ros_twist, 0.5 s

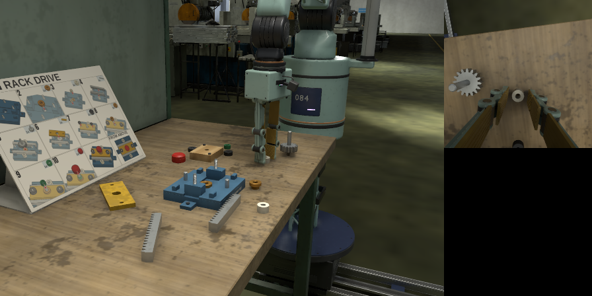R 742 31 29, 0 0 -100, 97 -26 0, 43. Base. Camera 1849 387 401, -87 -39 -30, -41 91 1

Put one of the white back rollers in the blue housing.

twist: {linear: {x: 0.000, y: 0.000, z: 0.000}, angular: {x: 0.00, y: 0.00, z: 0.00}}
gripper: {position: 0.015}
cmd_vel: {linear: {x: 0.000, y: 0.000}, angular: {z: 0.000}}
